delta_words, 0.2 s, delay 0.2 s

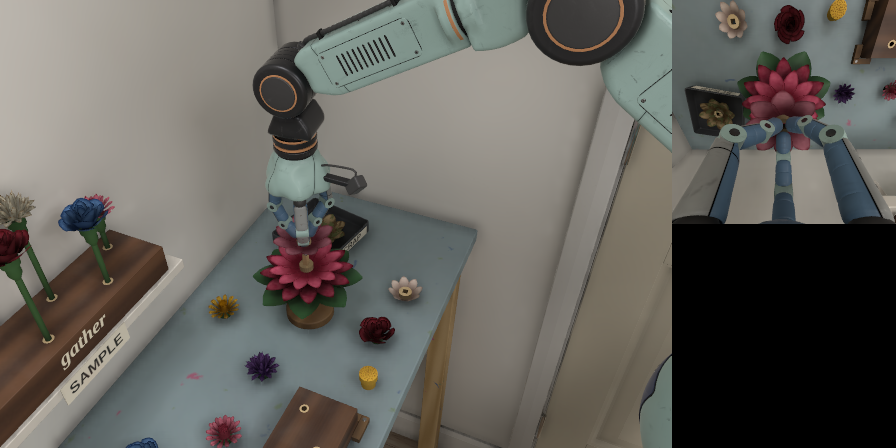R -70 614 710, 0 100 1, -83 0 -56, 7, tips 0 -11 146, 10 5 146, -11 6 146. Base. Camera 790, -2 65 76, 100 3 0

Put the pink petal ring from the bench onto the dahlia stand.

R right 1 down 13 near 1 tipaway 0 close 7t500509495i486492492m513493492
